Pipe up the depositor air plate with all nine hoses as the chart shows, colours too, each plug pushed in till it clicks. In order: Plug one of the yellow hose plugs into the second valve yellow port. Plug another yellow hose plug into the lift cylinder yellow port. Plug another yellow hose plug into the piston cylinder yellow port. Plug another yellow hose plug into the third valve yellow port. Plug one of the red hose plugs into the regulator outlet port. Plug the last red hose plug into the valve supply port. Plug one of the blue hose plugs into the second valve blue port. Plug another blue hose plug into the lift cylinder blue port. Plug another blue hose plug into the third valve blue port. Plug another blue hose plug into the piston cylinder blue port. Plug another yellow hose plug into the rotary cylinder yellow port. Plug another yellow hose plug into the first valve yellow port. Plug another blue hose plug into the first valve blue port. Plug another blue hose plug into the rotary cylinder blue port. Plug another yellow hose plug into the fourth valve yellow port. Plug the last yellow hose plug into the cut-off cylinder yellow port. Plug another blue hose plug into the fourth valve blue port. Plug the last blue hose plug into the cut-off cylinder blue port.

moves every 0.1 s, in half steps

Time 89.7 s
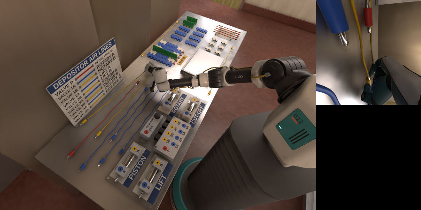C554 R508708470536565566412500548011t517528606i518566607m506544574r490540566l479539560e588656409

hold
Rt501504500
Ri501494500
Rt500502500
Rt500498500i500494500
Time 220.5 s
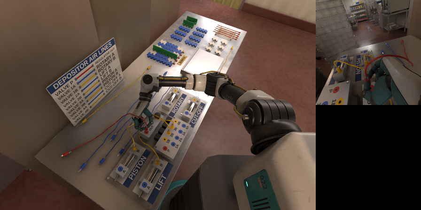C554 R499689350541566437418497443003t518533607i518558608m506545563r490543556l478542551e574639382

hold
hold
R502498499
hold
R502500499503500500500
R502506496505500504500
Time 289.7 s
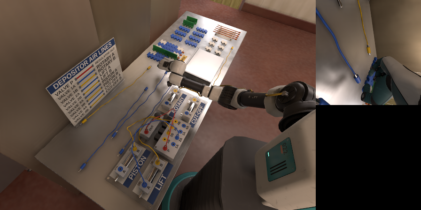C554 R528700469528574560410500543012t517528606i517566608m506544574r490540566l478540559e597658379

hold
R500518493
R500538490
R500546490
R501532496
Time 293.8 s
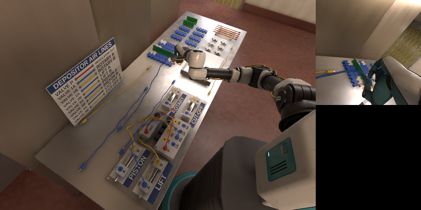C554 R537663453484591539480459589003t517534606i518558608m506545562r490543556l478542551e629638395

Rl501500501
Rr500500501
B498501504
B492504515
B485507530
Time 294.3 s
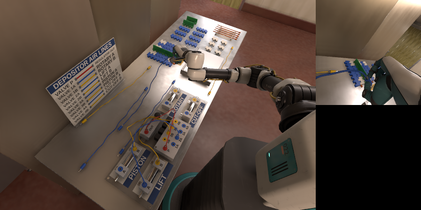C554 R533664450483591538477459588003t517534606i519558608m506545563r490543557l479542551e628638395

B477510545
R504492493 B470513557
B465515566
B462516573
B461516576
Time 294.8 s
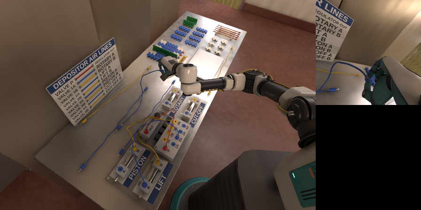C554 R513663420475591534458458581003t517534606i519558608m506545563r490543557l479542551e618638388

B461516577
B463516573
B467514565
B472512555
B478510542
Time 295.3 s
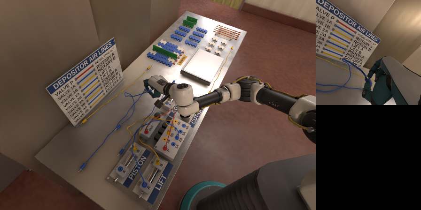C554 R499663385468591527441458569003t517534606i519558608m506545563r490543557l479542551e607639377

B486507527
B494503512
hold
hold
hold
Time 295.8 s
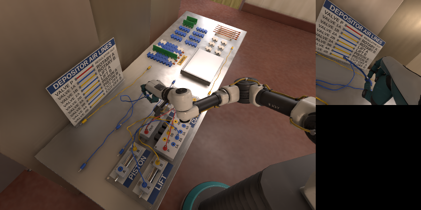C554 R497663380467591526439459567003t517534606i519558608m506545563r490543557l479542551e606639375

hold
hold
hold
hold
hold
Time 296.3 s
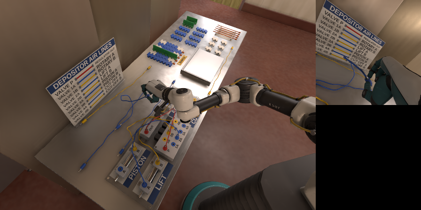C554 R498663380467591526439459567003t517534606i519558608m506545563r490543557l479542551e606639375

R522518475492506508500
R548538449483514516500
R578544429470524526500
R592530425462532534500
R600516429459538537500t500505497i501494496
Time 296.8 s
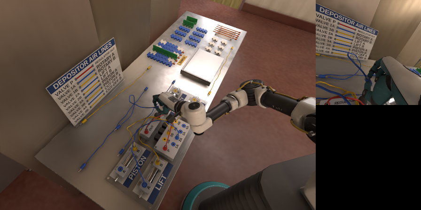C554 R511670367454587515458464583003t517534606i519558608m506545563r490543557l479542552e615642375

R601508437458542540500t500506497i501493496r499500499
R604504444458544540500t500507497i501492496
R603506451461544541500t500508496i502491495m500500499l500500499
R600522459465544539500t500509495i502490494
R590540466470542537500
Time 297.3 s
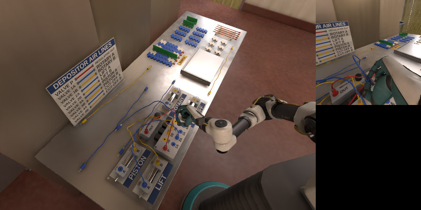C554 R535673356431572510500486599003t517534606i518558608m506545562r489543556l478542551e635654364

R566562476476536530500
R535578485482528525500r500501500
R510578493491516515500t501507497i502492496
R498566496496508506500t500504498i501495497
R499540498
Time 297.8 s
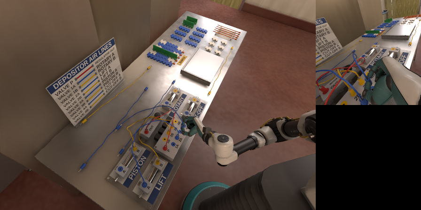C554 R541689354424563516518497598003t517534606i519558608m506545562r490543556l478542551e649666343

R499518498m500500501l500500501
hold
hold
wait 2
R497498497
R494498496
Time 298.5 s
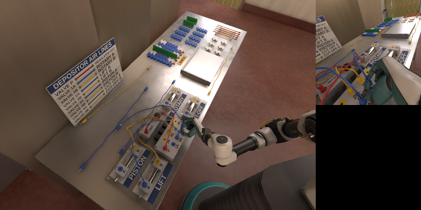C554 R541690354424563515518498598003t517534606i518558608m506545563r490543556l478542551e649666342

hold
hold
hold
R499504498497500499500
R501508497495500498500
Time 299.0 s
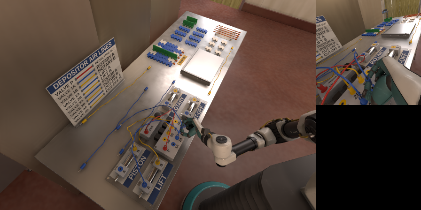C554 R541691354424563515518498598003t517534606i518558608m506545563r490543556l478542551e649667342

R501510497
R499510498
R499508498
R499508498
hold
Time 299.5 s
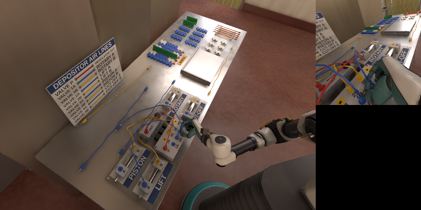C554 R541693354424564514518500598003t517534606i518558608m506545563r490543556l478542551e649667342

hold
hold
R502506495t500505498i501494497m500500501r500499501
R504514494t501508496i502491495
R505520491504500498500t501512494i503487493
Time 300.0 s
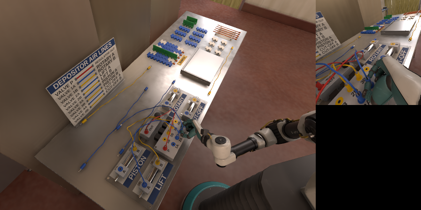C554 R541694354424564514518500598003t518534606i518558608m506545564r490543557l478542552e650667341

R502522490508500499500t501515492i503485491m500500499r500500499
R497518493508500499500t501517491i503483489
R493516499506500498500t502519489i503481487r500501499
R497512503t502521487i505479485l501500499
R502510504t502523484i505478484
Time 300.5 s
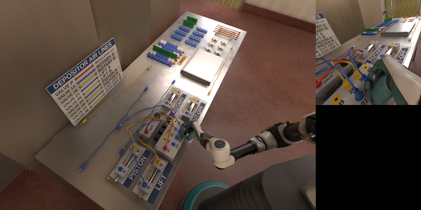C554 R542697353424563517518495598002t518534606i518558607m506545563r490543556l478542551e650668338

R508510499i505478485
R508510494501500497500
R503512492
R494512492
R491512495
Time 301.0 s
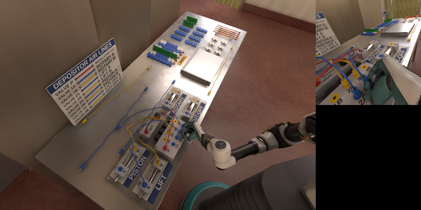C554 R543697353425563517517494598002t519534607i519556606m506545563r490543556l478542551e651668337

R492514501t501524482i504480488
R494516502
R496516502498500501500t503523484i503485493
R494508502493500503500
R489496505491498504500i503483490
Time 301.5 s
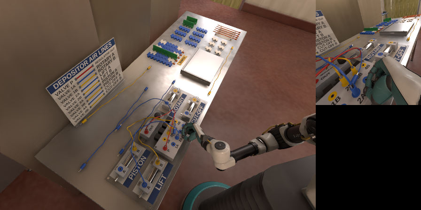C554 R543699353426564517518495598000t518541605i520550605m506545563r490543555l478542550e651668336

Rt503521485i504481486
hold
Rt504522484i504481485
R499498498500500500500
Ri505482485
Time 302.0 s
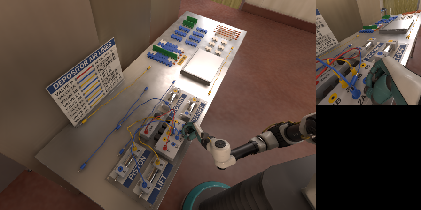C554 R543699353425564516519498598000t517541605i520549606m506545563r490543555l478542550e651668337

Rt504521483i505483485
Rt504520483
Rt504519483i505484485
Rt503516486i504487488m500501498r500501499l500501499
Rt502511490i503491492m500501497r500501498l500501498
R495494498t501507494i502495496
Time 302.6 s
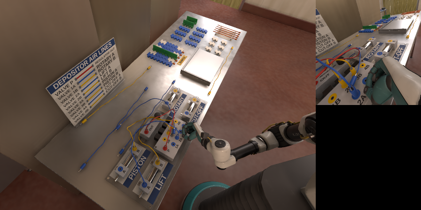C554 R543699353425564516519499598000t518541604i520550605m506546562r490543555l478542550e651668337

Rt501502497i502500499m500501498r499501498l500501498
R497494497t500497500i501504502m500501498
Rt500496501i501506503m500499501r499500501l500500501
Rm500498505r500499504l501498504
Rt500505498i500496498m500498507r500498505l501498505
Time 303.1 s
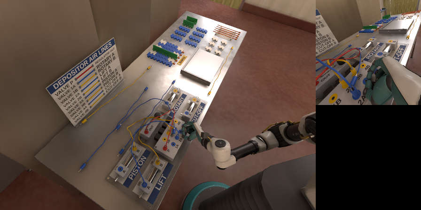C554 R543699353425564515519499598000t517537604i521555607m506545561r490543554l478542549e651668338

Rt502516491i502485490r500499505l501498504
Rt504522485i504479484m500500501r500500502l501500501
Rt504519487i503482487m500500499r500501500l500500499
Rt503514490i504487490m500500499r500501501l501500500
Rt501501498i501501498m500501503r500498503l501499504
Rt500488502i499514502m500500505r500499506l500499503
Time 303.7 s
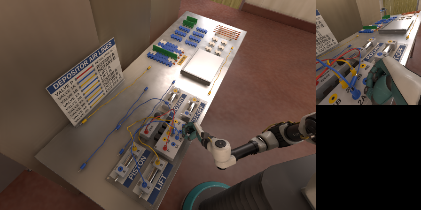C554 R543698353425564516519498598000t517541603i520551605m507544566r490541558l479540553e651668337

Rt500485504i498517503r500499505l501498504
Rt500487503i498513503m500500506r500500505l501498503
Rt500495501i499504501m500499505r500500505
Rr499500505l500500502
Rt500501500i500499500r499501505
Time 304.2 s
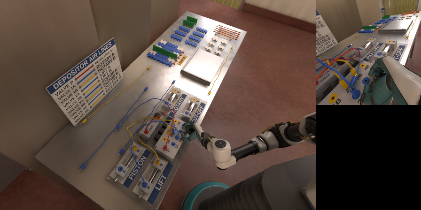C554 R544698353425564516520499598013t517527606i518567608m506543574r491538564l479538558e651668337

R491488499498496501500i500499500r499502504
R486472502496494502500t500501501i500499500r499503504l500501501
R480460504494494502500t500501501i500499500r499503504
R481460506494494501500t500501500i500499500
R489468500t500501500r500500499
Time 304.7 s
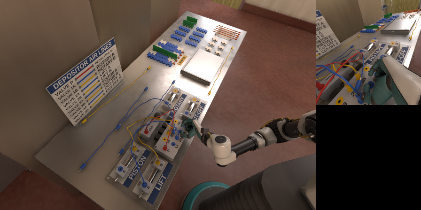C554 R541693354424564512517502599011t517528607i518565608m506543574r489541569l479539560e649666343

R497482497497498499500i500499500
Rt501501500
Rr500500498
Rt500501500
R504492498t500499500i500501500
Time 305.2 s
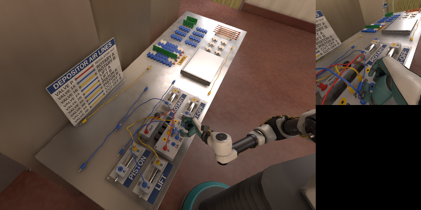C554 R541691354424564510516503599009t518530606i518565608m506543574r490541567l479539560e648665345

R514478498
R526460500
R527446508
R522442515
R514446518
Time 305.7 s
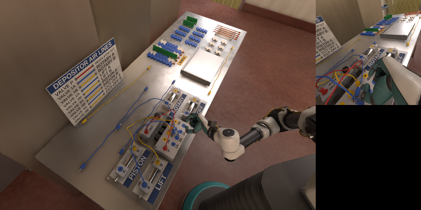C554 R546682355424564510516503599011t518529606i518566608m506543574r490541566l479539560e650658355

R508458514
R502476506
hold
hold
hold
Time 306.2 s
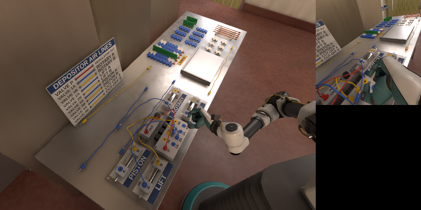C554 R547677358424565510516503599011t518529606i518566608m506543574r490541566l479539560e648650365

hold
hold
R498500496
hold
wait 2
R498498494
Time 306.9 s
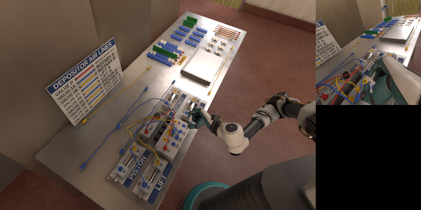C554 R547677358424564510516503599011t518529606i518566608m506543574r490541566l479539560e648650365

R492498492 B499500498
R484498487500498500500 B497501495
R478498484 B495501492
R471498478500496500500 B493501489
R464498474500494500500 B491500486
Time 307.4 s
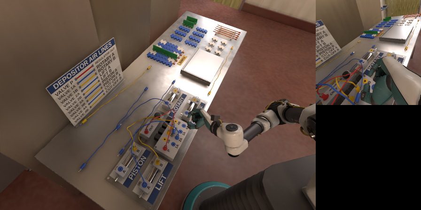C554 R547678357424565511517503598011t518529606i518566608m506543574r490541566l479539560e650657358

R455498470501492502500 B489501484
R450496468501492502500 B488501482
R444498463500490500500 B487502479
R440496461500490500500 B486501477
R436498459500490500500 B485502477
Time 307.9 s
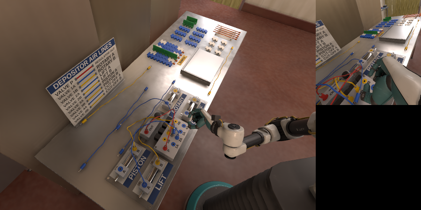C554 R547678357424564511517503599011t518529606i518566608m506543574r490541566l479539560e654669343

R435498460500490500500 B485502477
R434498459500490500500 B485502476
R435496457500488500500 B485501475
R436496460500490500500 B485501476
R440498462500490500500 B486502478
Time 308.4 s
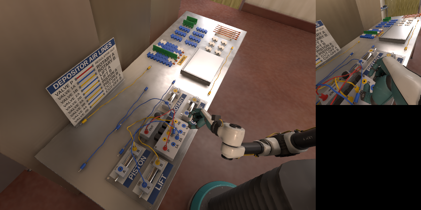C554 R548677358424565511517503598011t518529606i518566608m506543574r490541566l479539560e653676327

R444498465500490500500 B487502480
R449498467501492502500 B488501481
R453498472501492502500 B490501483
R461498476500494500500 B491501486
R469498481500494500500 B493501489
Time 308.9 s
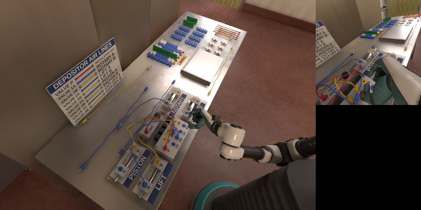C554 R548678358424564511517503599011t518529606i518566608m506543574r490541566l479539560e653678318

R475498484 B495500492
R484498489 B497500495
hold
hold
R497500500
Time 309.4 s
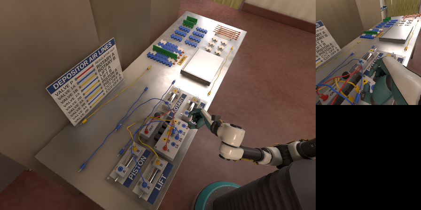C554 R547677358424564511517503598011t518529606i518566608m506543574r490541566l479539560e652678316

R487510510502496499500
R477520523503488498500
R475522527508466491500
R482516522512448486500
R488508517516436482500
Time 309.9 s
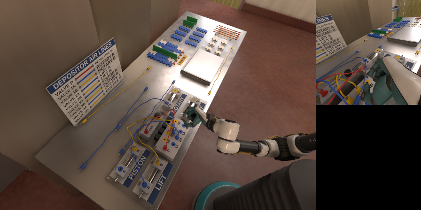C554 R543682362427568500499498600011t518529606i518566608m506543574r490541566l479539560e654676327

R490502513516432482500
R489502511516432482500
R487502510516430482500
R487502510516432482500
R487504510515432481500
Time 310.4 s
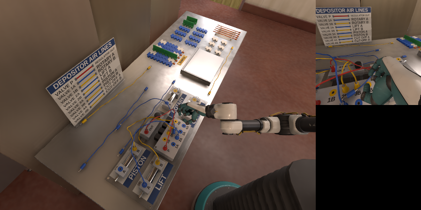C554 R541684364445579474446490583011t518529606i518566608m506543574r490541566l479539560e660666353

R486502508515432481500
R486502508516432482500
R485502507516432482500
R485504509516432482500
R482506509515432481500
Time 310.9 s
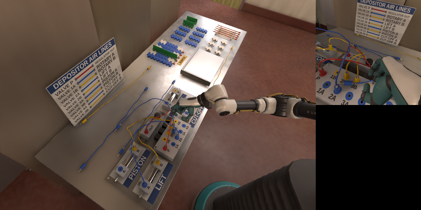C554 R539686366476590463409493541011t518529606i518566608m506543574r490541566l479539560e653654368

R480508510516434482500
R477512513513450487500
R477516516507470492500
R486514511
R495504504502496499500
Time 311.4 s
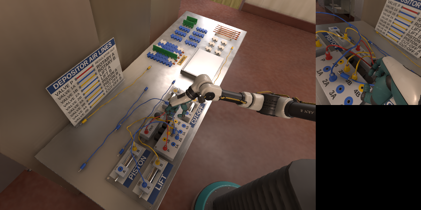C554 R534690370498594465400501507011t518529606i518566608m506543574r490541566l479539560e638652366

hold
hold
hold
hold
hold
R504496499
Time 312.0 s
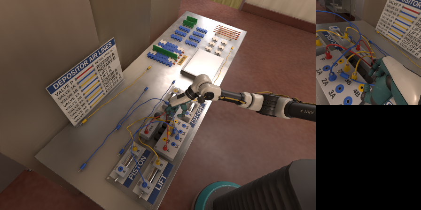C554 R534690370498594466400500507011t518529606i518566608m506543574r490541566l479539560e637653366

hold
hold
hold
R501518484500496500500
R496540472498492501500
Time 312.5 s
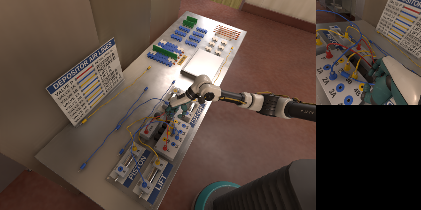C554 R535692369499594466400500505011t518529606i518566608m506543574r490541566l479539560e638653366

R496550472498492501500
R498542484501494502500
R502524496
Ri499500500
R502498499500500500500
